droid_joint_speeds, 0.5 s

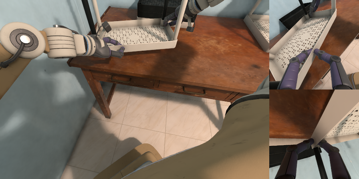R joints -32 106 38 94 -43 3 39, 539 -516 89, 68 8 -73, 20 94 29, 0, tips 0 -7 143, 0 6 144. L joints 83 -15 -60 53 -49 -11 130, 502 -232 92, 23 -83 -51, -95 -9 -29, 0, tips 0 7 144, 0 -8 146. Torso joints 275. Camera 116 -44 403, 48 -32 -82, -55 -83 0

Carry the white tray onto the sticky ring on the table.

[-0.55, 0.47, 0.06, -0.54, 0.50, 0.31, 0.06, 1.00, 0.000, 0.000, 0.000, 0.000, 0.000, 0.000, -0.04, -0.02, -0.03, -0.22, 0.19, -0.05, -0.08, 1.00, 0.000, 0.000, 0.000, 0.000, 0.000, 0.000, 0.000]
